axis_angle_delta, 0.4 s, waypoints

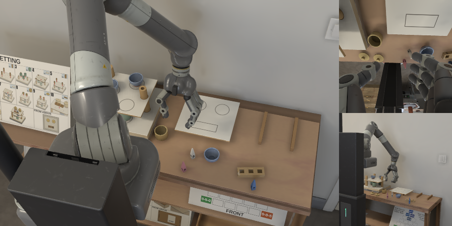R 456 -63 181, -31 2 -95, -8 -100 0, 72, tips 0 -49 176, 30 46 178, 0 46 178, -30 46 178. Camera -404 -336 1302, 60 21 -77, 25 -97 -7

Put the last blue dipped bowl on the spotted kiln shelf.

position: -4.8 -13.1 -6.8; rotation: -0.02 -0.11 -0.99 17.8; gripper: 7.2; thumb: 0.0 0.0 0.0; index: 0.0 0.0 0.1; middle: 0.0 0.0 0.0; ring: 0.0 0.0 0.0
